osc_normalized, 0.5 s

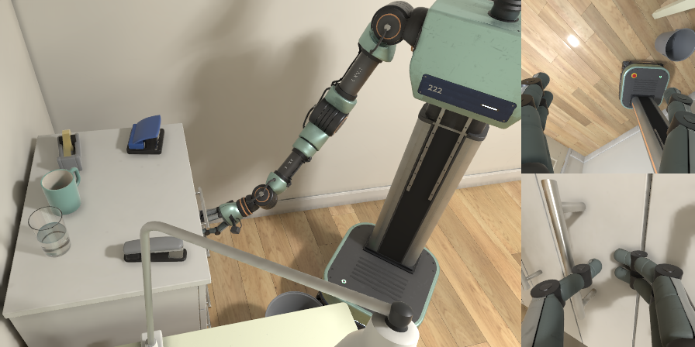R 523 -550 80, 62 -62 -47, 33 -33 88, 14, tips 0 -16 145, 12 15 147, -12 15 147. L 410 363 456, 0 0 -100, 0 -100 0, 126, tips 0 75 145, 12 -74 147, -12 -74 147. Camera 1203 1 1155, -65 -34 -69, -52 85 7

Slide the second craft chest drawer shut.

[-0.238, 0.232, 0.153, 0.000, 0.000, 0.000, 0.05, 0.000, -0.098, 0.004, 0.000, 0.091, -0.030, 0.000, 0.090, -0.024, 0.003, -0.007, 0.002, 0.000, 0.000, 0.000, -1.00, 0.000, 0.000, 0.000, 0.000, 0.000, 0.000, 0.000, 0.000, 0.000]
